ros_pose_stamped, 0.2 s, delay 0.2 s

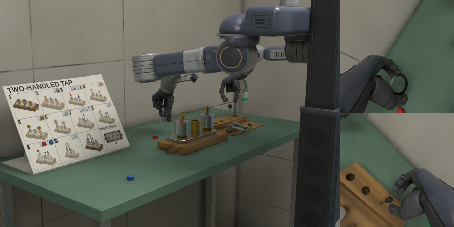R 483 -357 122, 0 0 -100, 98 19 0, 28, tips 15 25 125, 24 68 126, 6 68 125, -10 40 66, -21 39 59. L 586 -39 80, 1 0 -100, -88 48 -1, 42, tips 15 -17 124, 24 -74 126, 6 -74 125, -10 -41 59, -21 -40 53. Base. Camera -678 1372 487, 65 -74 -20, -75 -66 0
right_pose: {position: {x: 0.4831, y: -0.3565, z: 0.1217}, orientation: {x: -0.638, y: -0.770, z: 0.001, w: 0.000}}
right_gripper: {position: 0.0282}
right_thumb: {thumb_x: 0.0147, thumb_y: 0.0250, thumb_z: 0.1245}
right_index: {index_x: 0.0238, index_y: 0.0684, index_z: 0.1256}
right_middle: {middle_x: 0.0060, middle_y: 0.0680, middle_z: 0.1248}
right_ring: {ring_x: -0.0095, ring_y: 0.0397, ring_z: 0.0663}
right_little: {little_x: -0.0212, little_y: 0.0386, little_z: 0.0590}
left_pose: {position: {x: 0.5863, y: -0.0388, z: 0.0798}, orientation: {x: -0.509, y: 0.861, z: -0.003, w: 0.007}}
left_gripper: {position: 0.0421}
left_thumb: {thumb_x: 0.0152, thumb_y: -0.0168, thumb_z: 0.1244}
left_index: {index_x: 0.0239, index_y: -0.0740, index_z: 0.1255}
left_middle: {middle_x: 0.0061, middle_y: -0.0737, middle_z: 0.1251}
left_ring: {ring_x: -0.0100, ring_y: -0.0405, ring_z: 0.0588}
left_little: {little_x: -0.0213, little_y: -0.0397, little_z: 0.0534}
base: {forward: 0.0000, left: 0.0000, turn_left: 0.000}

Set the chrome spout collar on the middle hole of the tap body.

right_pose: {position: {x: 0.4833, y: -0.3568, z: 0.1215}, orientation: {x: -0.638, y: -0.770, z: 0.001, w: 0.000}}
right_gripper: {position: 0.0286}
right_thumb: {thumb_x: 0.0147, thumb_y: 0.0254, thumb_z: 0.1242}
right_index: {index_x: 0.0237, index_y: 0.0676, index_z: 0.1251}
right_middle: {middle_x: 0.0060, middle_y: 0.0681, middle_z: 0.1248}
right_ring: {ring_x: -0.0096, ring_y: 0.0396, ring_z: 0.0663}
right_little: {little_x: -0.0210, little_y: 0.0386, little_z: 0.0591}
left_pose: {position: {x: 0.4960, y: -0.0191, z: 0.1131}, orientation: {x: -0.470, y: 0.883, z: -0.002, w: 0.004}}
left_gripper: {position: 0.0276}
left_thumb: {thumb_x: 0.0163, thumb_y: -0.0399, thumb_z: 0.1193}
left_index: {index_x: 0.0227, index_y: -0.0622, index_z: 0.1234}
left_middle: {middle_x: 0.0059, middle_y: -0.0629, middle_z: 0.1221}
left_ring: {ring_x: -0.0100, ring_y: -0.0410, ring_z: 0.0567}
left_little: {little_x: -0.0212, little_y: -0.0405, little_z: 0.0521}
